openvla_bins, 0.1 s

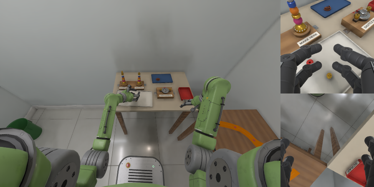R 329 121 652, -1 60 80, -60 -64 48, 126, tips 18 -74 147, 18 74 147, -18 74 147, -18 -74 147. L -32 0 816, 54 -16 83, 75 53 -39, 19, tips 18 18 147, 18 -17 147, -18 -18 147, -18 18 147. Base. Camera 1530, 0 -60 -80

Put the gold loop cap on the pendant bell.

128 128 128 128 128 128 255 128 128 128 128 128 128 128 128 128 128 128 128 128 132 132 129 128 129 41 128 128 128 128 128 128 128 128 128 128 128 128 128 128 128
